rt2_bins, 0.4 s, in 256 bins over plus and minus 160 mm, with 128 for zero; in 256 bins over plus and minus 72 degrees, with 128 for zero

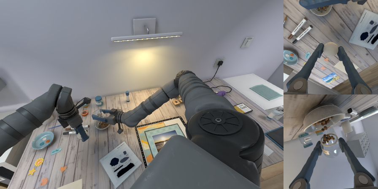R 609 -241 86, 90 33 -28, -27 94 22, 51. L 510 -98 142, 0 0 -100, -100 -3 0, 45. Camera 76 -62 684, 50 -56 -66, -74 -67 0

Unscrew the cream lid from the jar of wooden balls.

0 128 130 132 122 123 131 170 128 128 128 128 128 128 181
